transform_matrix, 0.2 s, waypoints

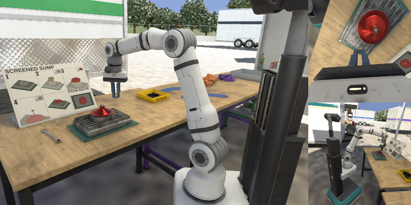R 477 -320 147, -1 -1 -100, 100 -2 -1, 12. Base. Camera 213 685 461, 7 -94 -32, -100 -8 3
matrix: 0.023 1.000 -0.008 0.477 1.000 -0.023 -0.007 -0.320 -0.007 -0.008 -1.000 0.147; gripper: 0.012
base: 0.000 0.000 0.000

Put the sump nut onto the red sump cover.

matrix: -0.194 0.981 0.001 0.514 0.981 0.194 0.002 -0.287 0.002 0.001 -1.000 0.147; gripper: 0.000
